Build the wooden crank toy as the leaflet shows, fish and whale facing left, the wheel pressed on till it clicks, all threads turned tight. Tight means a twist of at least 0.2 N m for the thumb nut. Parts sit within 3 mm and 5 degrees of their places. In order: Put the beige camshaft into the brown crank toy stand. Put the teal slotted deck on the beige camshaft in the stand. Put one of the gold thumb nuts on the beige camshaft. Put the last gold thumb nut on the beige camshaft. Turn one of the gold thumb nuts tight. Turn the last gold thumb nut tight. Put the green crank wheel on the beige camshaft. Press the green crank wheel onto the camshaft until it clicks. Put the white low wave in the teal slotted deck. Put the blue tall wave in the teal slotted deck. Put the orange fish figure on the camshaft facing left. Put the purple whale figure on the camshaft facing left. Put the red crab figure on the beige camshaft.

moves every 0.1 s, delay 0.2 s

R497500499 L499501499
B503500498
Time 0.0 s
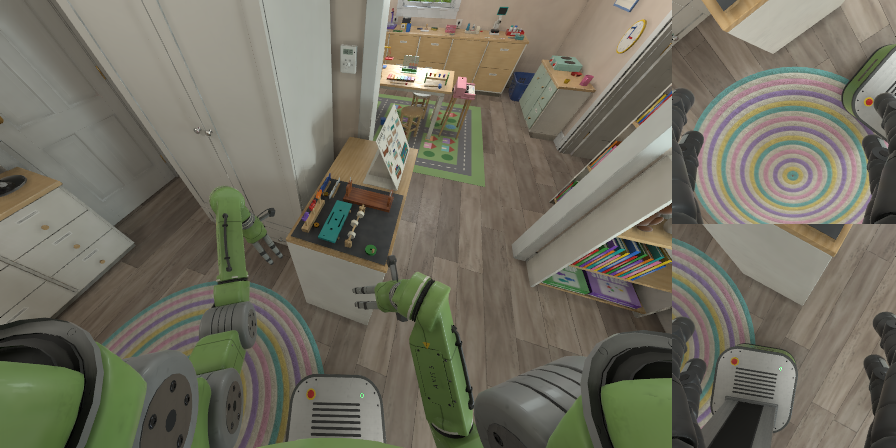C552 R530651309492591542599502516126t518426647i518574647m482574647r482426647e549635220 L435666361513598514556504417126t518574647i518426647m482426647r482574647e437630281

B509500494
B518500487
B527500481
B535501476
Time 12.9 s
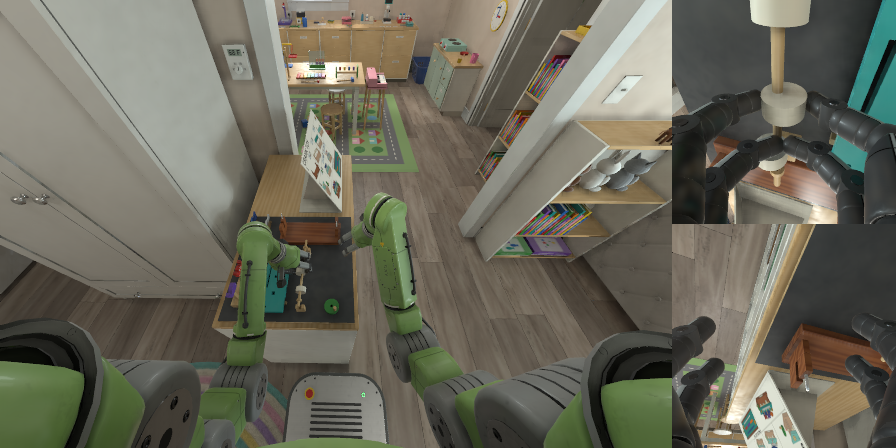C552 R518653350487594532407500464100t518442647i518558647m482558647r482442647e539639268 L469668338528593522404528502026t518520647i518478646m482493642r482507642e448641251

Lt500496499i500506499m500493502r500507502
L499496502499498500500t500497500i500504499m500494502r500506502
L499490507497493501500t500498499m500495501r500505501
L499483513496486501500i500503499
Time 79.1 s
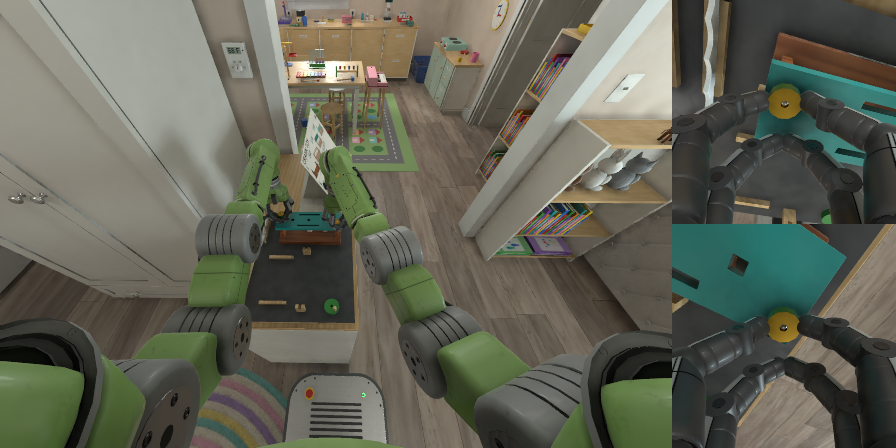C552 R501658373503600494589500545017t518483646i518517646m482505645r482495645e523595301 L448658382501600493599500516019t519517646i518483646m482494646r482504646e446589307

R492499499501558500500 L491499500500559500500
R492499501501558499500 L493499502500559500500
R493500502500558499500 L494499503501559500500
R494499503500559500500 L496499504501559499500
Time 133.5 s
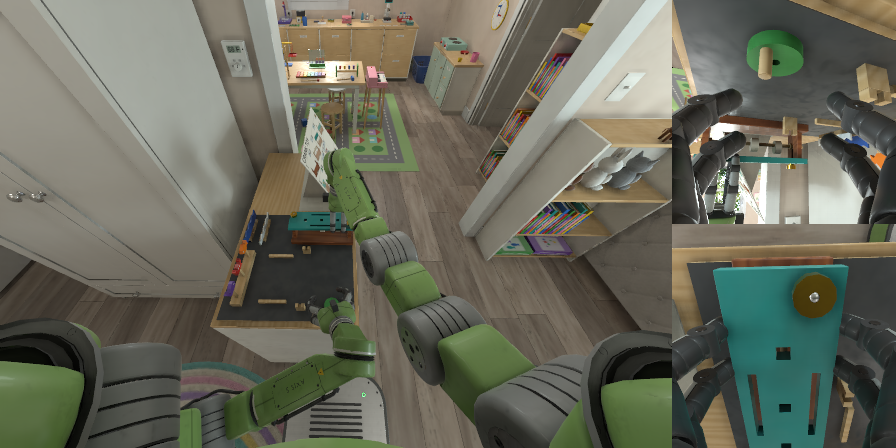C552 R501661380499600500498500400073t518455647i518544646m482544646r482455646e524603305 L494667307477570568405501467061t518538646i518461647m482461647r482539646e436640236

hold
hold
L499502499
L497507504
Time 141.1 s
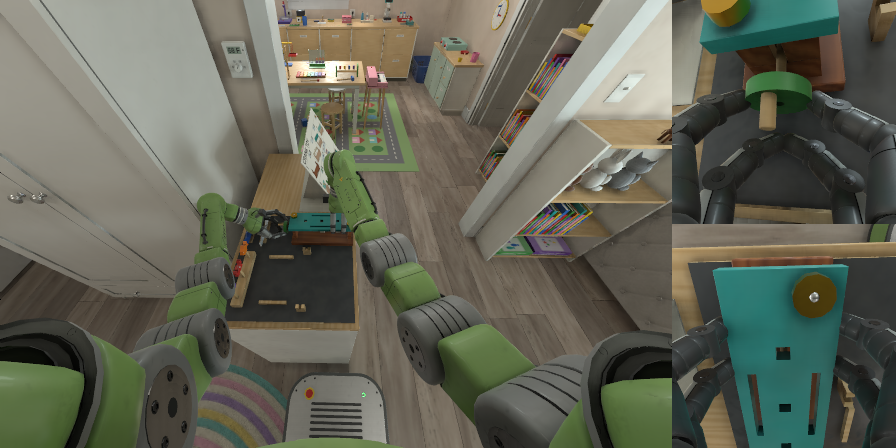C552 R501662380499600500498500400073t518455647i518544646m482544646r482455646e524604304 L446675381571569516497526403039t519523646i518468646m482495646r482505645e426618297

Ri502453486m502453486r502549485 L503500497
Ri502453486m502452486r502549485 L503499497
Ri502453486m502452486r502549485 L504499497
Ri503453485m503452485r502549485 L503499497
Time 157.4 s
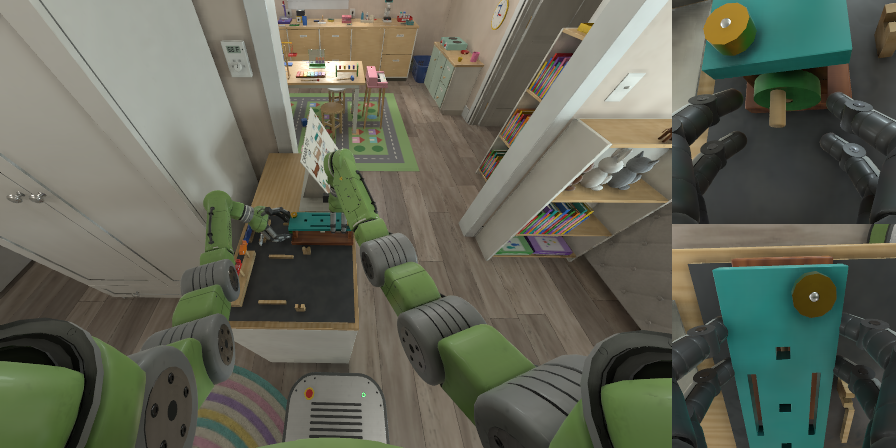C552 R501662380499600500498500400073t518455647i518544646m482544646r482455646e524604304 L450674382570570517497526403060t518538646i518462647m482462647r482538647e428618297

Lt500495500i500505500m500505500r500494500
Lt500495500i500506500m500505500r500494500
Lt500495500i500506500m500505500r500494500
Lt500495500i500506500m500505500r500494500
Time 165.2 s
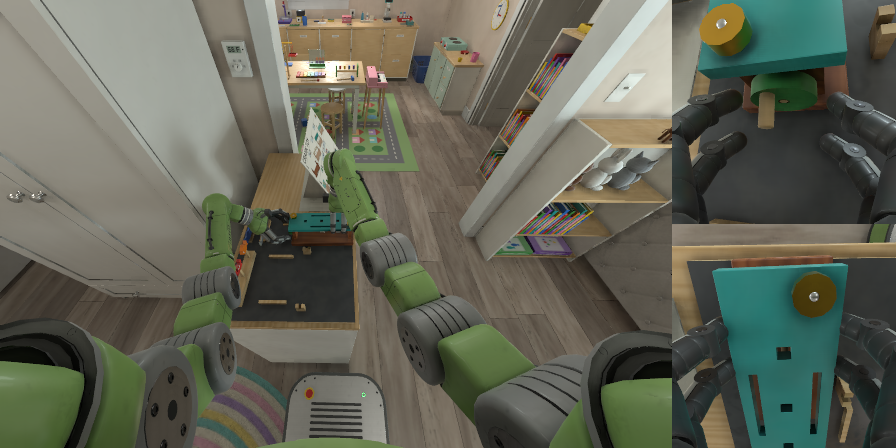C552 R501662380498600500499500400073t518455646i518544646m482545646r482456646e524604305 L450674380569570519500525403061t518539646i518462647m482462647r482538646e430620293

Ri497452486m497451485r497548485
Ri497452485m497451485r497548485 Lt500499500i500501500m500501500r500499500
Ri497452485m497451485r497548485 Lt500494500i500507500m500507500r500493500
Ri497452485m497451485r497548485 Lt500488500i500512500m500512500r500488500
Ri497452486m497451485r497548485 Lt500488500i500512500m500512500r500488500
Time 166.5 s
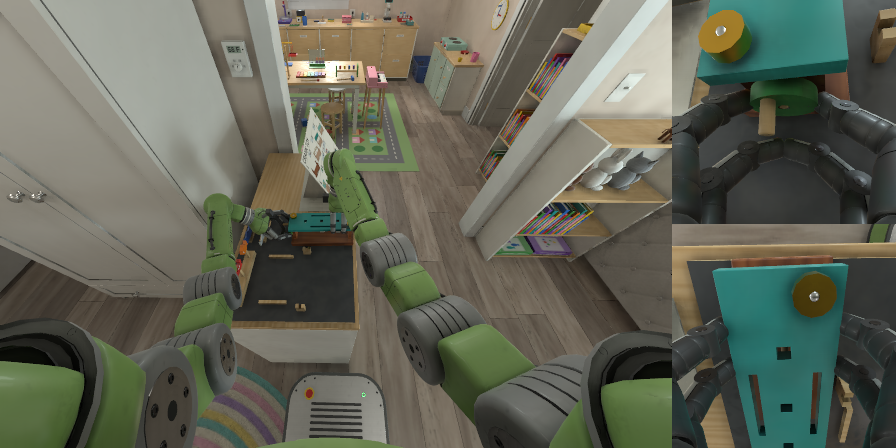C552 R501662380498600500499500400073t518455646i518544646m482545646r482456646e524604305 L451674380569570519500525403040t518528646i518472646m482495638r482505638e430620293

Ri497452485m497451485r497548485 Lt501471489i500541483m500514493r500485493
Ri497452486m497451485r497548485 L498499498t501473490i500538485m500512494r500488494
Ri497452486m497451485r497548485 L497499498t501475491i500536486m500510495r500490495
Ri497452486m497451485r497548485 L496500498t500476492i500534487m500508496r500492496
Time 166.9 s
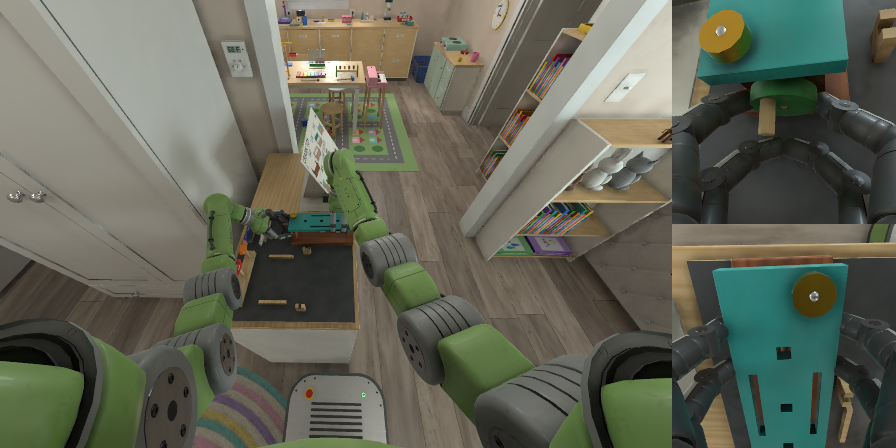C552 R501662380498600500499500400073t518455646i518544646m482545646r482456646e524604305 L451674380569570519500525403040t518528646i518471646m482495640r482505640e430620293

Ri497452486m497451485r497548485 L496500498t500477493i500533488m500507496r500493497
Ri497452486m497451485r497548485 Lt500478493i500532489m500507497
Ri497452486m497451485r497548485 Li500531489m500506497r500494497
Ri497452486m497451485r497548485 Lt499479494i500530490m500505498r500495498
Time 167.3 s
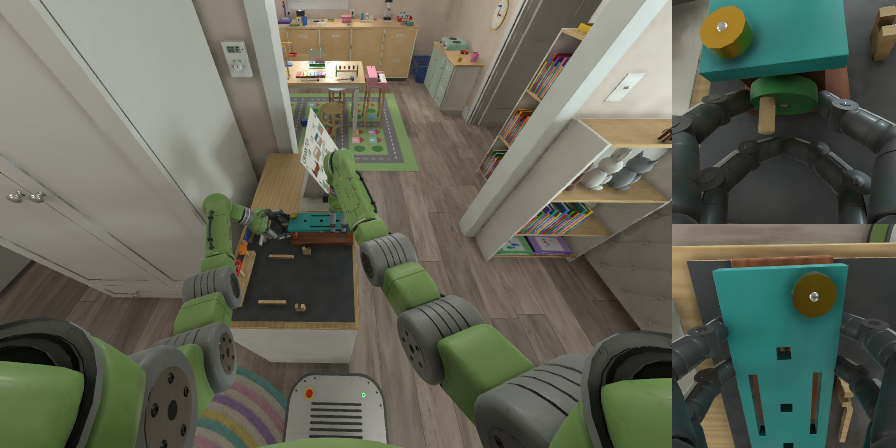C552 R500662380498600500499500400073t518455646i518544646m482545646r482456646e524604305 L450674380569570519500526403041t519528646i518471646m482494640r482506640e429620294

Ri497452486m497451485r497548485 Lt499480494i500529490m500504498r500496498
Ri497452486m497451485r497548485 Li500528491r500497499
Ri497452486m497451485r497548485 Lt500481494i500527492m500502499r500498499
Ri497452486m497451485r497548485 Lt500482494i500526492r500499499
Ri497452486m497451485r497548485 Lt500483495m500501500r500499500
Ri497452486m497451485r497548485 L499499497i500525492
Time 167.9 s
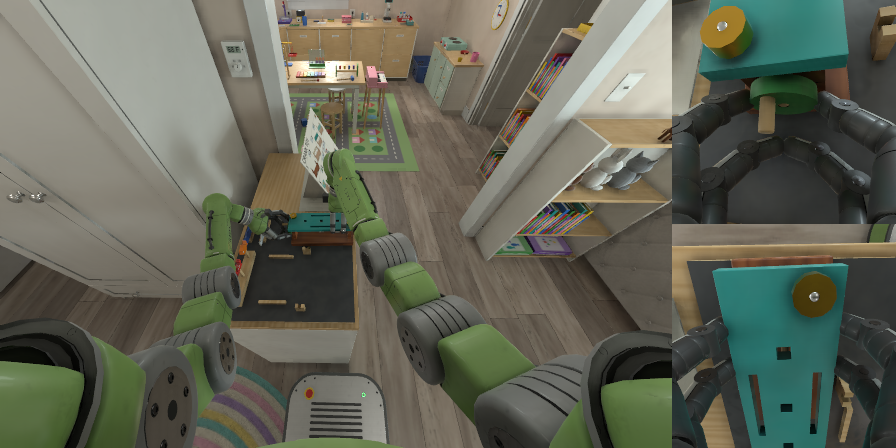C552 R500662380498600500499500400073t518455646i518544646m482545646r482456646e524604305 L450674380569570519500526403041t519528647i518471647m482494641r482507641e429620294

Ri497452486m497451485r497548485 L500499497
Ri497452486m497451485r497548485 L500500498m500501499
Ri497452486m497451485r497548485 L500500498r500499499
Ri497452486m497451485r497548485 Li500524493
Ri497452485m497451484r497548485
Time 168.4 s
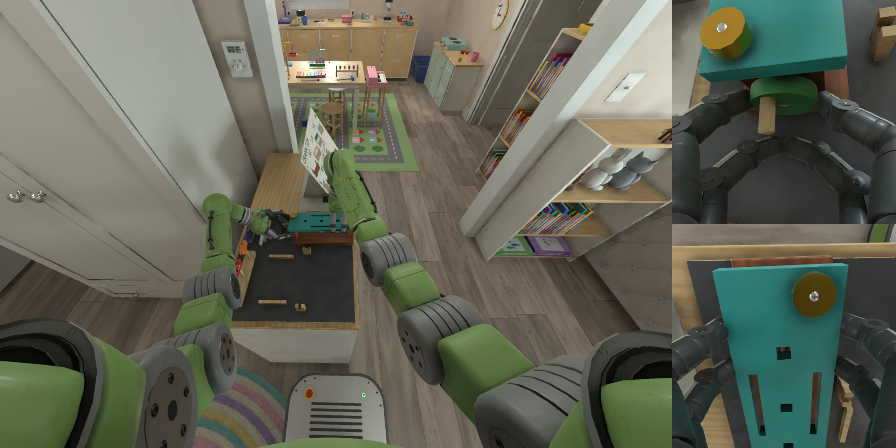C552 R501662380498600500499500400073t518455646i518544646m482545646r482456646e524604305 L450674380569570519500526403041t518528647i518471647m482493641r482507641e430620293

Ri497452486m497451485r497548485 Li501525492
Rt501526496i497456488m497455488r497544488 Lt500484495i500523493
Rt501512500i499479498m499479498r499521498 Lt500493499i500511498m500501500
Rt500499500i500500501m500500501r500500501 Lt500501500i500500501m500499500r500501500
Ri500501500m500501500r500499500 Lt500501500i500499500
Rt500499500i500501500m500501500r500499500 Lt500501499i500498499m500498500r500502500
Rt500498500i500501500m500501500r500499500 Lt500501499i500498499m500497500r500503500
Rt500496500i500503500m500502500r500497500 Lt500503500i500497500m500496501r500504501
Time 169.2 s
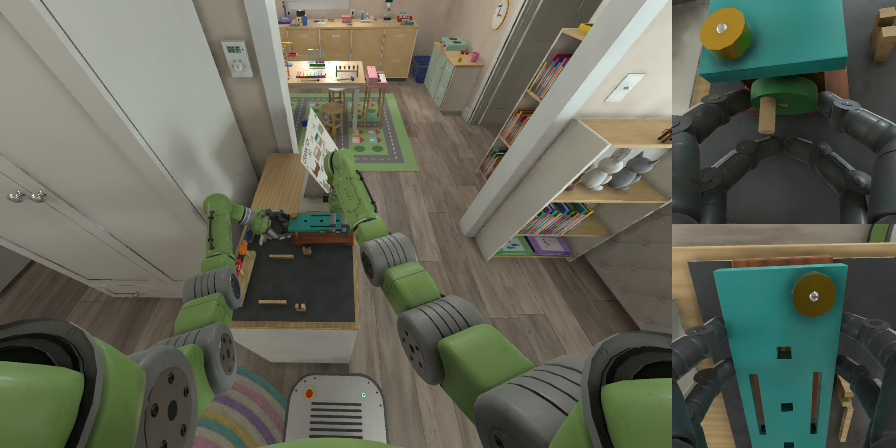C552 R501661380498600500499500400078t518453647i518547647m482547647r482454647e524604305 L450674380569570519500526403045t518530647i518469648m482492641r482508641e430620293

Rt500491500i500509500m500509500r500491500 Lt500509500i500492500m500481504r500519504
Rt500491500i500511500m500511500r500489500 Lt500509500i500492500m500476505r500524505
Ri500508500m500508500 Lt500505500i500495500m500478504r500522504
Lt500500501i500499500m500486502r500514502
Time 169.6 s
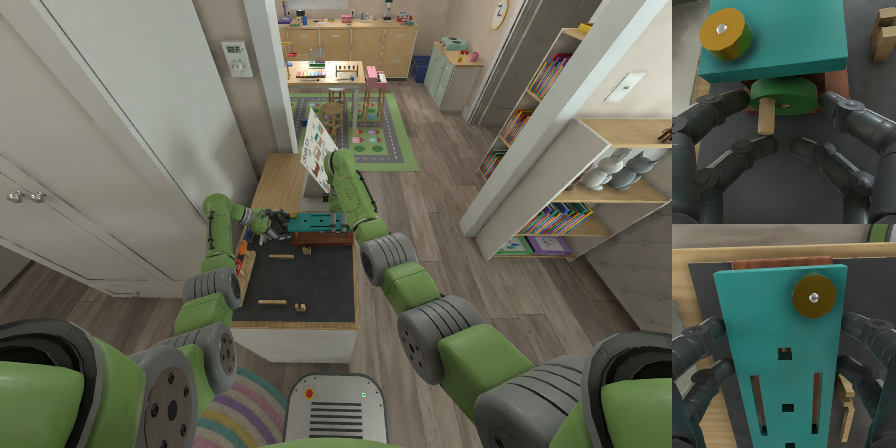C552 R501661380498600500498500400086t518448647i518550647m482551647r482450647e524604305 L450674380569570519500526403052t518534647i518466647m482486642r482514642e430620293

Lt500499500
Lt500499500m500496500
R500499497
Lr500501500
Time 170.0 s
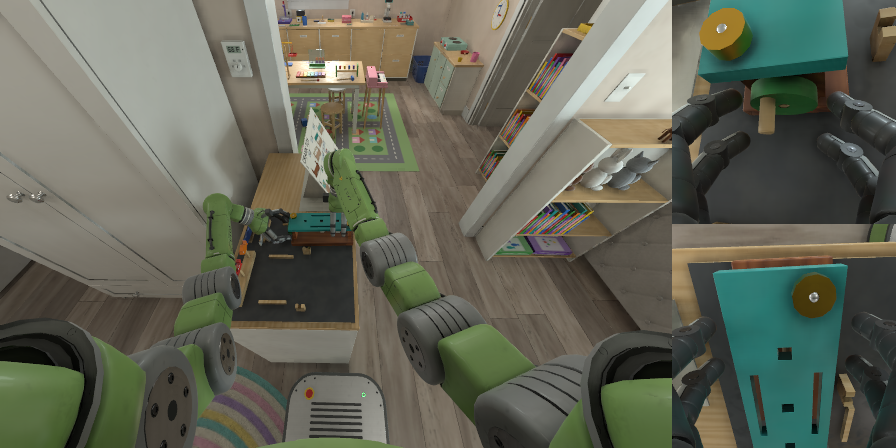C552 R501661380498600500498500400100t518442647i518558647m482558647r482442647e524604305 L450674380569570519500526403061t518539647i518461647m482464647r482536646e430620293

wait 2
R500491496
R500479496
R506477488503506502500 L497499497
R515483475506514504500 L494498497
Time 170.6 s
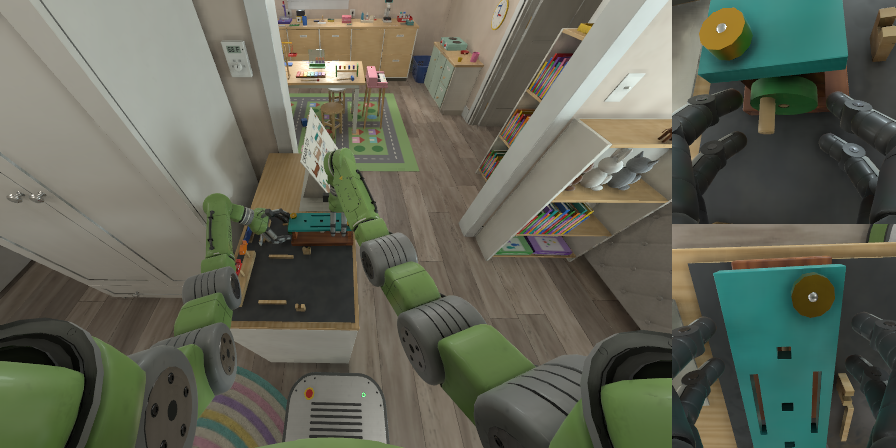C552 R501660380499600500498500400100t518442647i518558647m482558647r482442647e524604304 L450674380569570519500525403061t518538647i518461647m482462646r482537646e430620293

R524489463508520507500 L489497497
R530491456509524510500 L483495497
R532493453508527512500 L481494497
R532494453507527513500 L481495498
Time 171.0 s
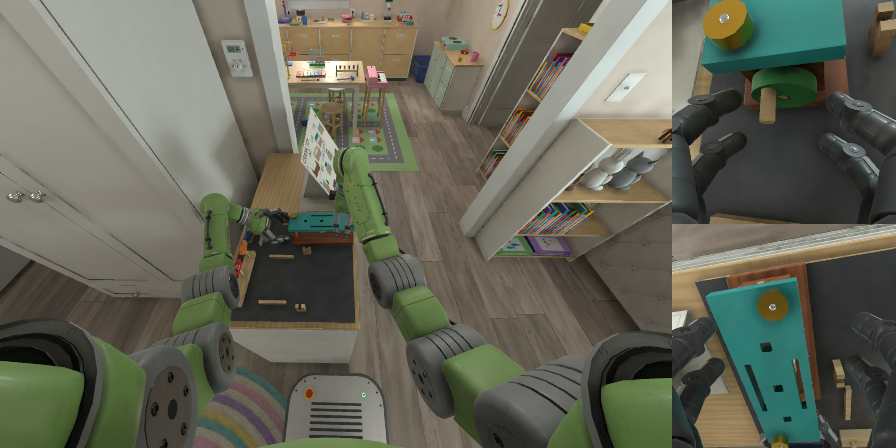C552 R507652372493599510480508402100t518442647i518558647m482558647r482442647e530613293 L448674380569570519500525403061t518538647i518461647m482462646r482537646e429620293

R528494457506524513500 L486497498
R523495463505520511500
R518497471503515509500
R513499479501511507500
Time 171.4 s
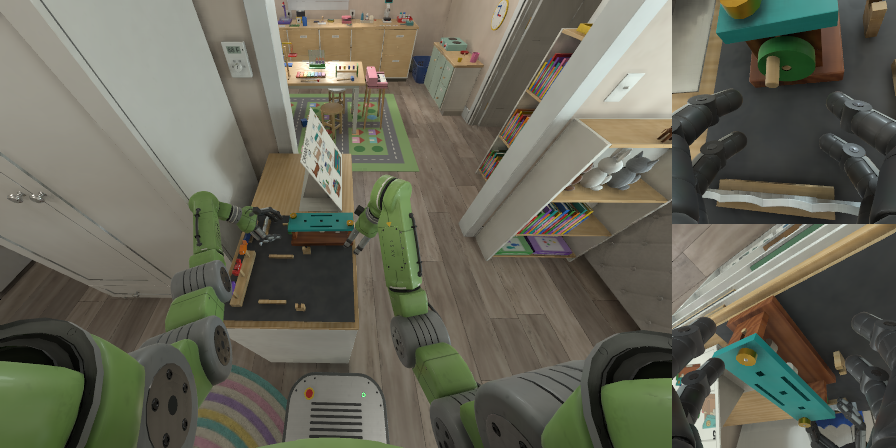C552 R520648354481594528443512419100t518442647i518558647m482558647r482442647e541630270 L440671380569570519500526403061t518538647i518461647m482462646r482537646e424617296

R508500487500507504500
hold
hold
hold
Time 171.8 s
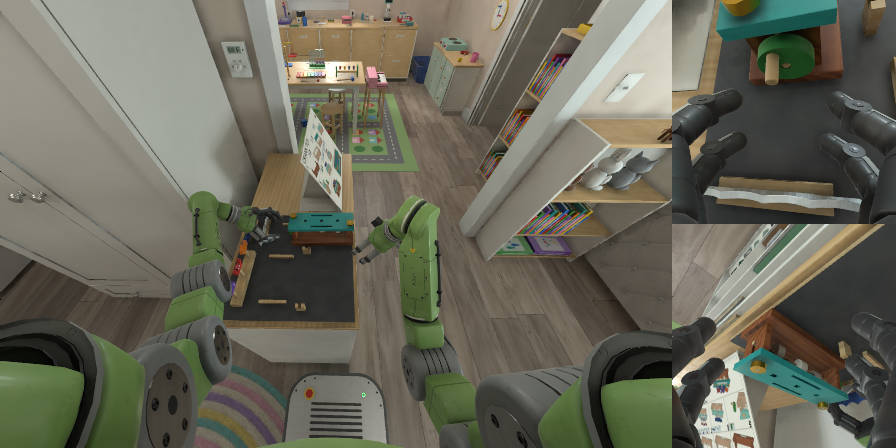C552 R526646345476590535429508431100t518442647i518558647m482558647r482442647e544635258 L440671380569570519500526403061t518538647i518461647m482462646r482537646e424617296

hold
hold
L497495498504505504500t500497500i500503500m500503500r500497500
L495491499508511510500t500491500i500509500m500509500r500491500
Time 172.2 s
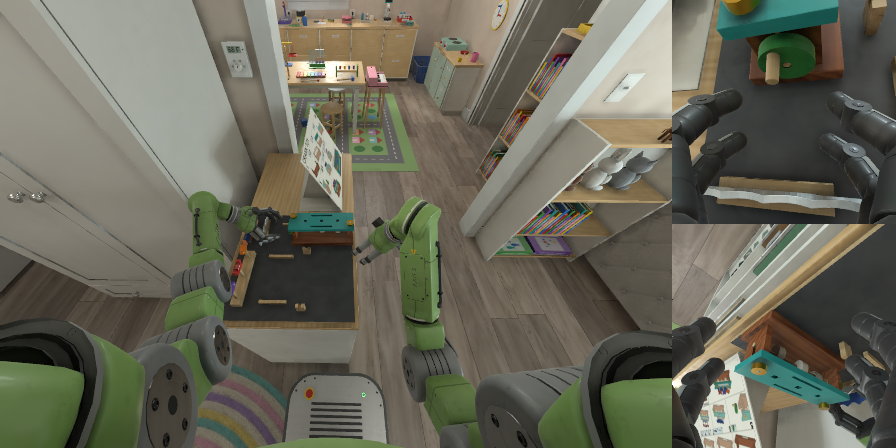C552 R526647344476591535428508431100t518442647i518558647m482558647r482442647e545635258 L440672380569570519500525403061t518538647i518461647m482462646r482537646e424617296

L493488499511518516500t500488500i500512500m500512500r500488500
L492487499513523519500t500488500i500512500m500512500r500488500
L491489499513526521500t500498500i500502500m500502500r500498500
L491493498512529522500t500491497i500514496m500513496r500487496
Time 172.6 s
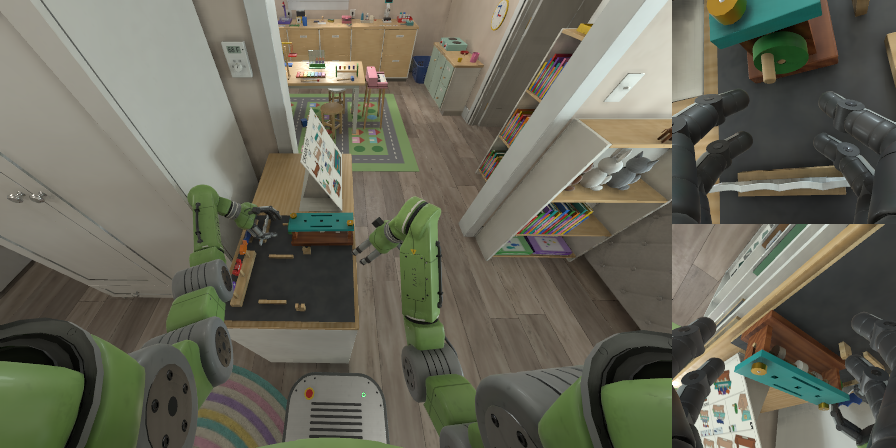C552 R526647344476591535428508431100t518442647i518558647m482558647r482442647e545635258 L438669380561577516481534408046t518531647i518468647m482469647r482531647e426616296

L490496498510531522500t500497500i500503500m500502500r500498500
L490497499509532522500t500496500i500504500m500504500r500497500
L490498499507533521500t500492498i500512497m500511497r500489497
L490499499504533521500t500499501i500501501m500500501r500500501
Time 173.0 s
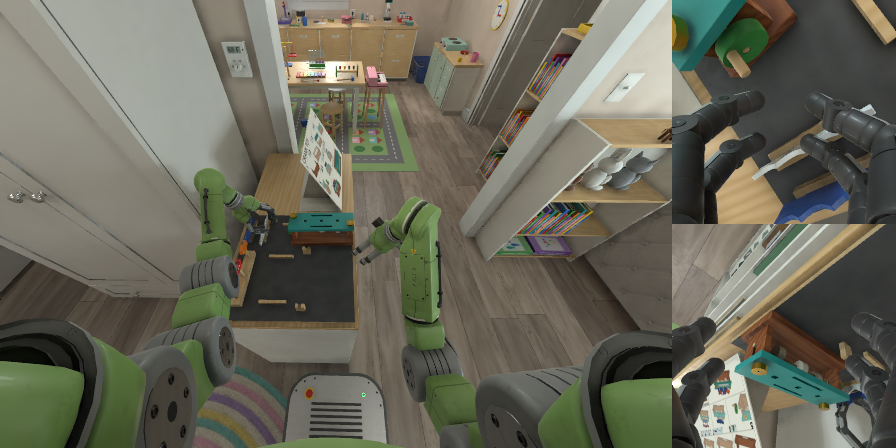C552 R526647344476591535428508431100t518442647i518558647m482558647r482442647e544635258 L434666380540591510435536433025t518521645i518480645m482480645r482520645e429615298

L491500498501532519500t500494498i500509497m500508498r500491498
L492499498500529516500t500504501i500494502m500495502r500506502
L494500498499523513500t500503501
L495499498499516509500r500506502
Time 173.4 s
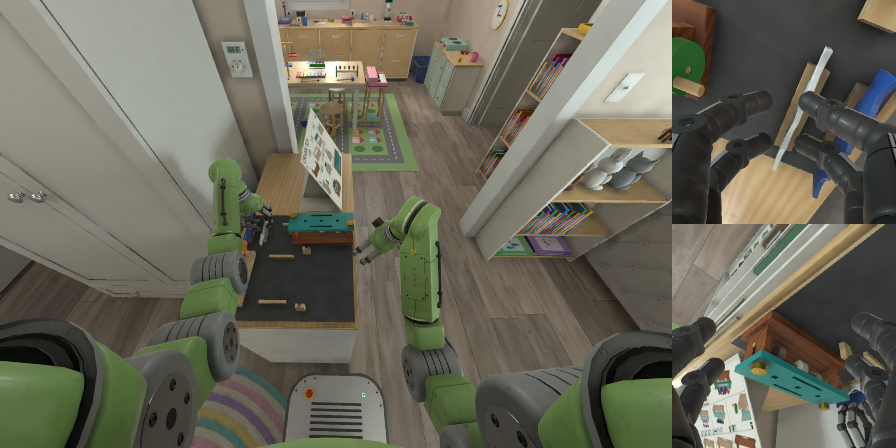C552 R526647344476591535428508431100t518442647i518558647m482558647r482442647e544635258 L429665381514599503404514476018t518518646i518484645m482483645r482517645e434614302

L497500498499508505500m500497501
hold
L499500498500500500500
hold
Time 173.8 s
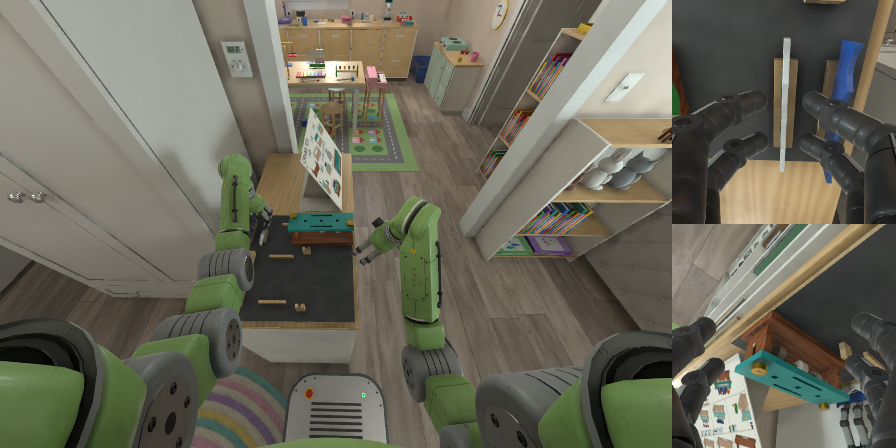C552 R526647344476591535428508431100t518442647i518558647m482558647r482442647e544635258 L426665381500600500400500502025t518521647i518480646m482480646r482521647e437614303

L499501497
L500508497
L500516497
L499522497
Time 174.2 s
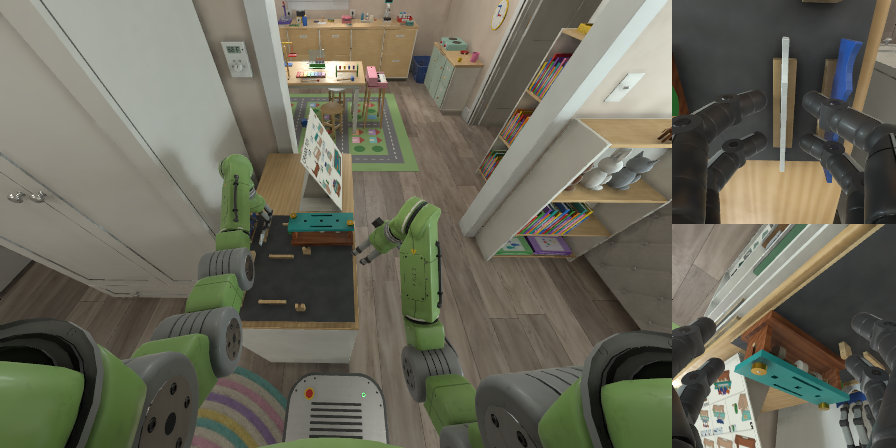C552 R526647344476591535428508431100t518442647i518558647m482558647r482442647e544635258 L426665381500600500400500502025t518521647i518479647m482479647r482521647e437614303

L499522498
L499519497
L500515497
L499509497
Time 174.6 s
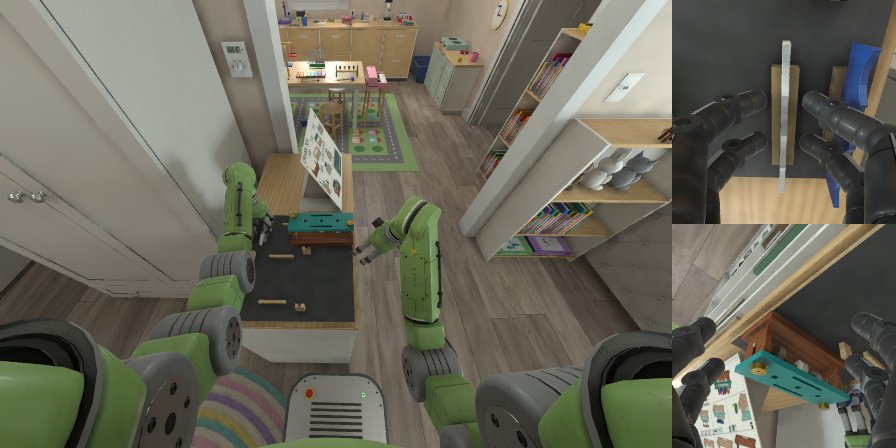C552 R526647344476591535428508431100t518442647i518558647m482558647r482442647e544635258 L426674381500600500400500502025t518521647i518479647m482479647r482521647e437616303

hold
hold
hold
Lt500495500i500505500m500505500r500495500
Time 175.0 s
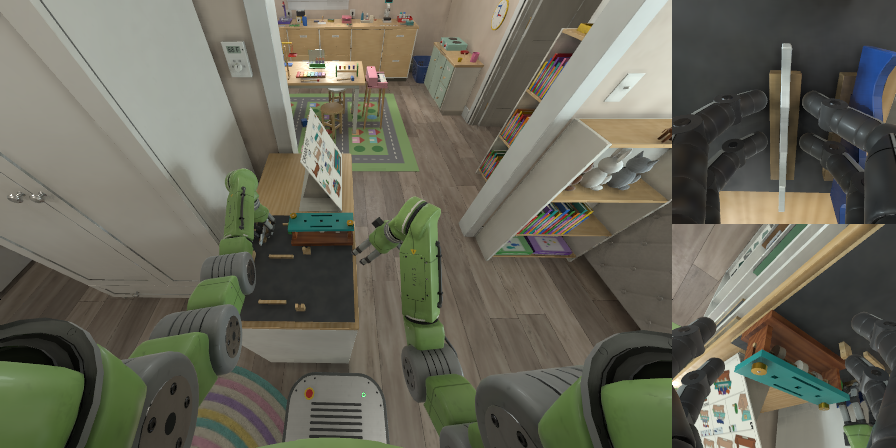C552 R526647344476591535428508431100t518442647i518558647m482558647r482442647e544635258 L426678381500600500400500502025t518521647i518479647m482479647r482521647e437617302

hold
Lt500495500i500505500m500505500r500495500
Lt500495500i500505500m500505500r500495500
Lt500495500i500505500m500505500r500495500
Lt500495500i500505500m500505500r500495500
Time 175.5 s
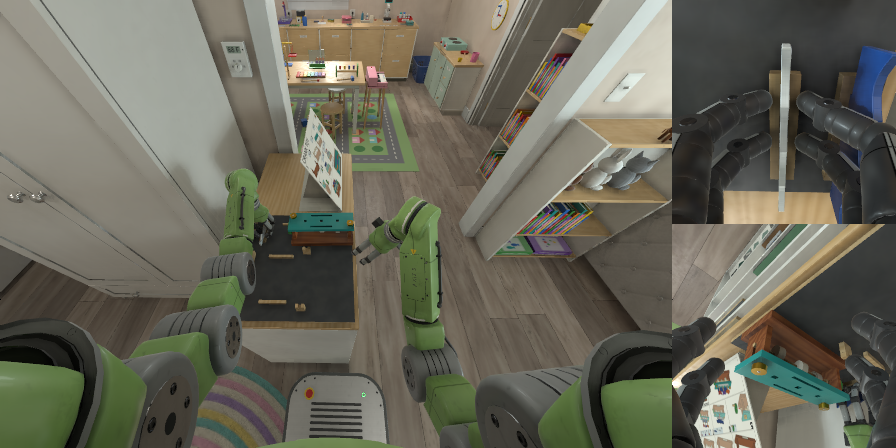C552 R526647344476591535428508431100t518442647i518558647m482558647r482442647e544635258 L426678381500600500400500502016t518516647i518484647m482483647r482517647e437617302

Lt500495500i500505500m500505500r500494500
Lt500495500i500505500m500505500r500494500
Lt500497500i500505500m500505500r500494500
Lt500494498i500508497m500508497r500492497
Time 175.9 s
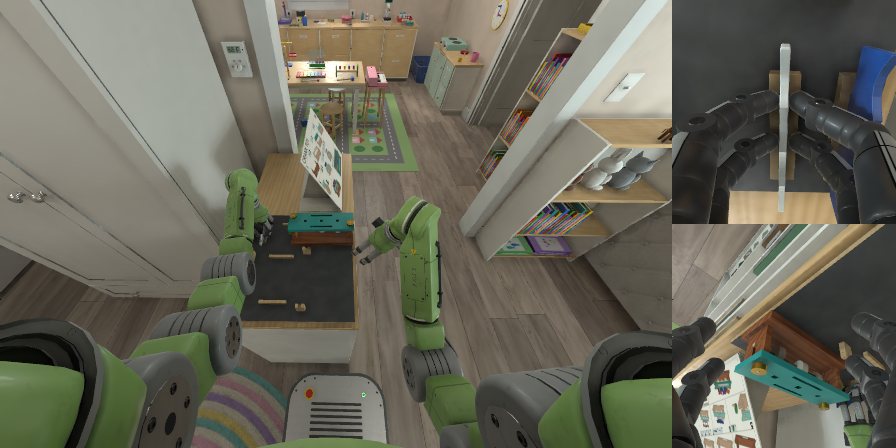C552 R526647344476591535428508431100t518442647i518558647m482558647r482442647e544635258 L426678381500600500400500502005t518510647i518489647m482489647r482511647e437617302

Lt500483490i500524486m500524486r500476486
Lt500473483i500537474m500537474r500463474
Lt500470480i500541469m500540470r500460469
L500498498t500471481i500540470r500461470
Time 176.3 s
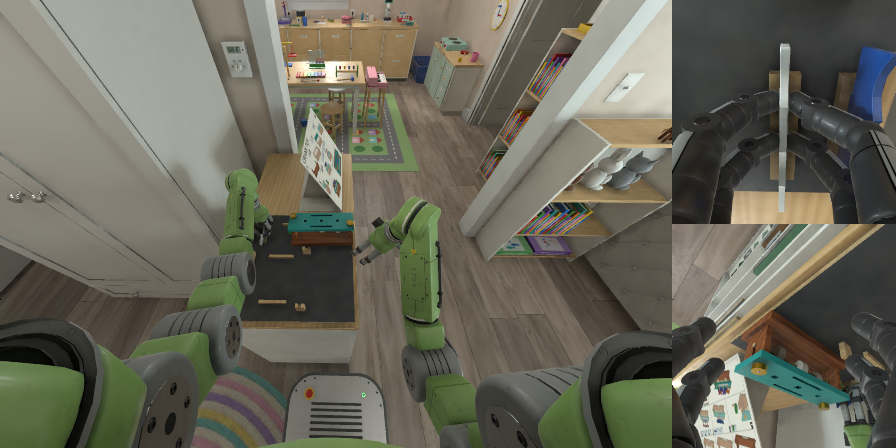C552 R526647344476591535428508431100t518442647i518558647m482558647r482442647e544635258 L426678381500600500400500502000t518507646i518491646m482492646r482508647e437617302

L501489498500501500500t500472481m500539471r500461471
L503479498500503500500
L510470499500508499500e506490509
L516463499500513498500e508488511
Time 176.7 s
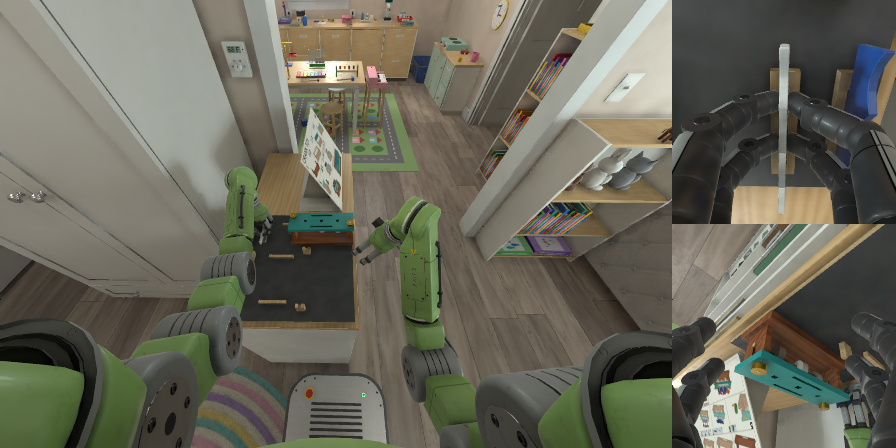C552 R526647344476591535428508431100t518442647i518558647m482558647r482442647e544635258 L427675381500600500400500503000t518507646i518492646m482492646r482507646e437617302

L521456500500518498500e510483514
L525454501500522498500
L532459502500527498500
L539468502500533498500
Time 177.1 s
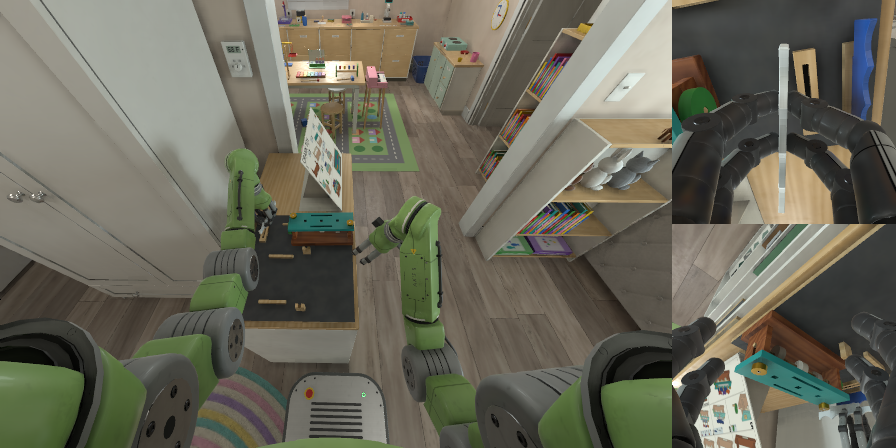C552 R526647344476591535428508431100t518442647i518558647m482558647r482442647e544635258 L435658381502600501403501525000t518507646i518492646m482492646r482507646e439614303

L543481502501536497500
L544492501501537497500
L544497501502537497500
L544499501502536497500
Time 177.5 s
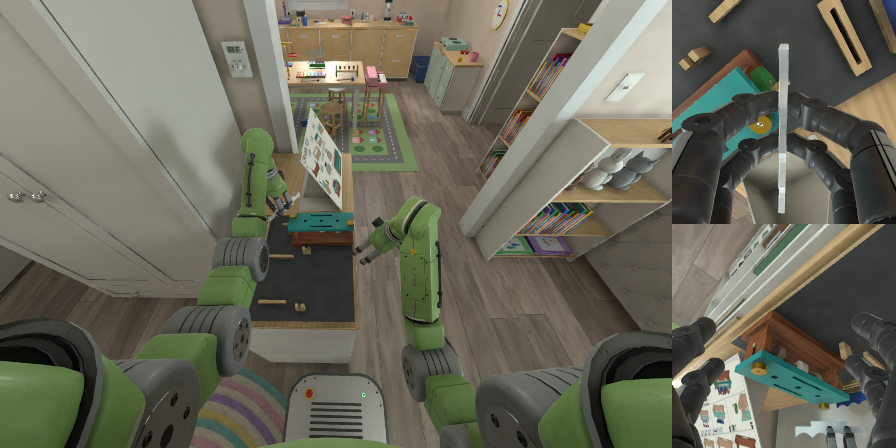C552 R526647344476591535428508431100t518442647i518558647m482558647r482442647e544635258 L452647383505600500426503568000t518507646i518492646m482492646r482507646e446607307

L542499501502535497500
L538499501503533497500
L532501500503528497500
L525504499503522498500
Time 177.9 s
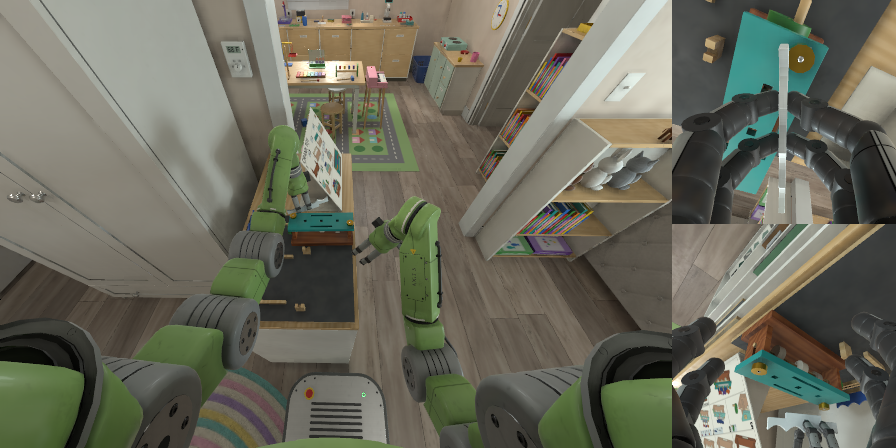C552 R526647344476591535428508431100t518442647i518558647m482558647r482442647e544635258 L471646385508600499472503596000t518507646i518492646m482492646r482507646e454606309

L514510498502513499500
L504514497501505499500
L500510496
L499503496
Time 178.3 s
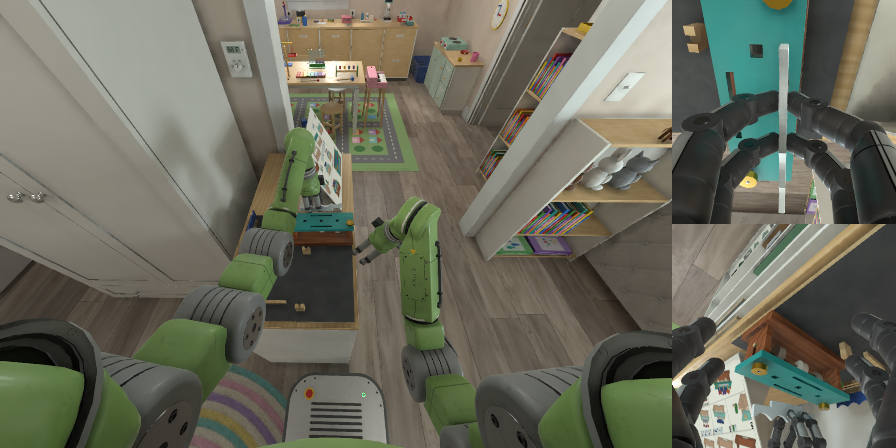C552 R526647344476591535428508431100t518442647i518558647m482558647r482442647e544635258 L480650386510599500500500600000t518507646i518492646m482492646r482507646e459605311

hold
hold
L499502496499500499500
L498505497
L498505497
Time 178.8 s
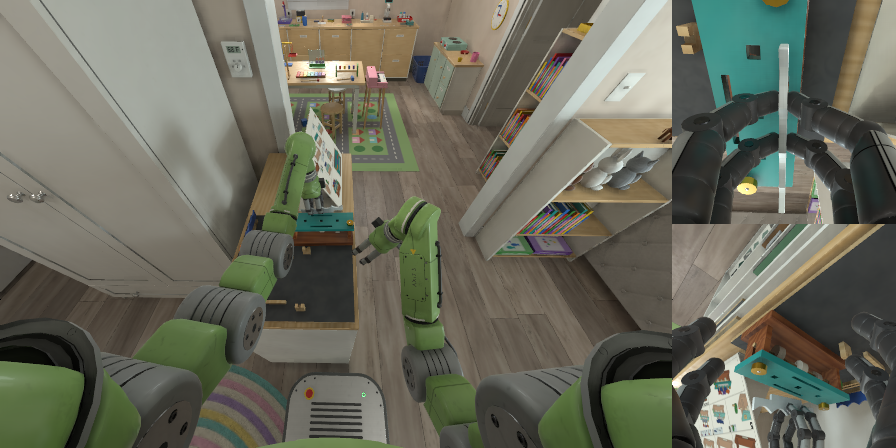C552 R526647344476591535428508431100t518442647i518558647m482558647r482442647e544635258 L481651386511599500500500600000t518507646i518492646m482492646r482507646e459607310

L498503496
L498502496
L498503496
L498503496
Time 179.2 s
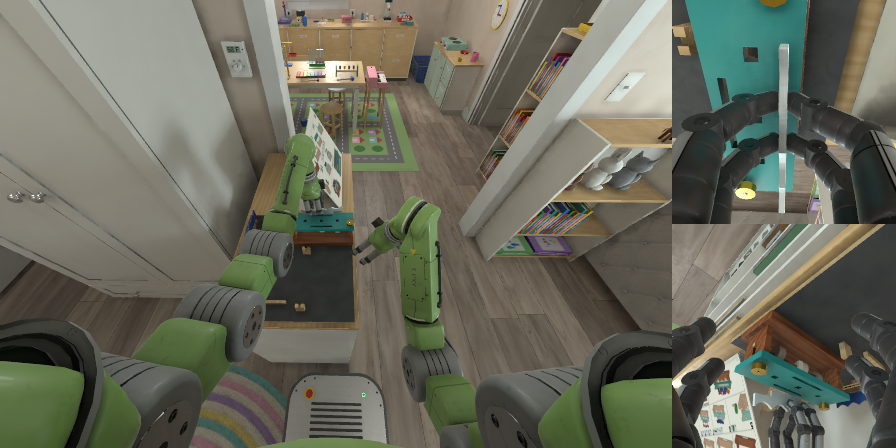C552 R526647344476591535428508431100t518442647i518558647m482558647r482442647e544635258 L481654387511599499500501600000t518507646i518492646m482492646r482507646e459607310

L498503496
L496502496500500500500
L494501496500500501500t500473483
hold
